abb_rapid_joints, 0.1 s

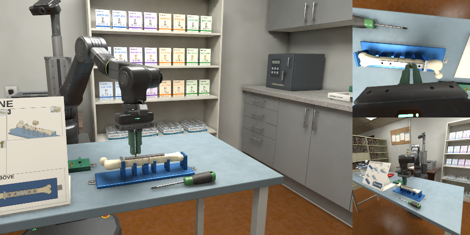R joints -25 56 40 0 84 -164, 707 229 941, 0 0 -100, 15 -99 0, 8. Torso joints 392. Base. Camera 1522 51 1227, -91 35 -21, 36 93 1
MoveAbsJ [-24.9,55.9,40.4,0.0,83.5,-163.8], vmax, fine, tool0;
g_MoveTo 7.5;
Set_torso [391.6];
Set_base [0.0,0.0,0.0];

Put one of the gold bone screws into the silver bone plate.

MoveAbsJ [-24.9,56.2,40.5,0.0,83.2,-157.0], vmax, fine, tool0;
g_MoveTo 0.3;
Set_base [0.0,0.1,0.0];
